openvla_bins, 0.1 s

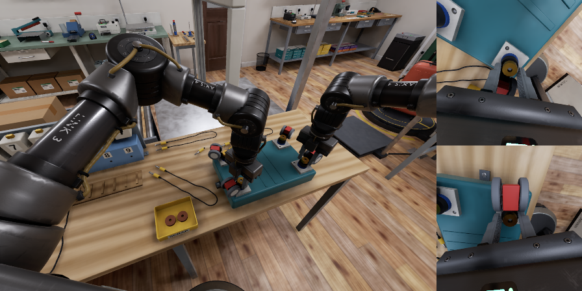R 335 50 652, -1 71 70, 67 53 -53, 32. L 74 122 579, 0 71 70, 67 52 -53, 32. Base. Camera 601, 0 -71 -70

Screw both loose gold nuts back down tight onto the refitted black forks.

127 128 128 127 97 98 74 129 128 128 128 101 101 73 128 128 128
